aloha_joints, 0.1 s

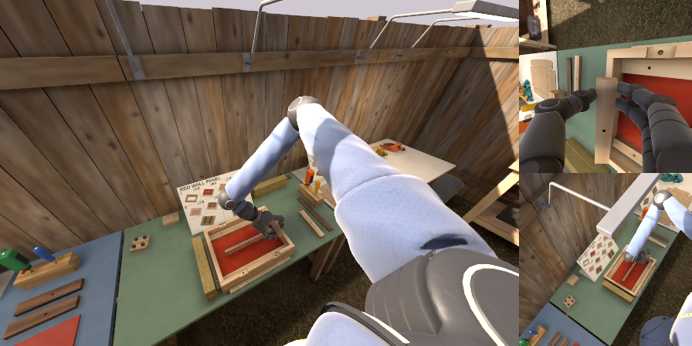R joints 97 26 -139 112 -84 -8 88, 572 -387 148, -13 -61 -78, -1 79 -61, 28, tips 0 -25 176, 15 26 178, -15 26 178. Torso joints 899. Base. Camera 135 -47 929, 71 -37 -60, -47 -88 0
[1.686, 0.462, -2.428, 1.962, -1.459, -0.137, 1.530, 0.18, 0.000, -0.025, 0.176, 0.015, 0.026, 0.178, -0.015, 0.026, 0.178, 0.899, 0.000, 0.000, 0.000]

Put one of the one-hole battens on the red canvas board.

[1.699, 0.390, -2.487, 1.958, -1.420, -0.091, 1.563, 0.09, 0.000, -0.002, 0.167, 0.015, 0.008, 0.172, -0.015, 0.008, 0.172, 0.900, 0.000, 0.000, 0.000]
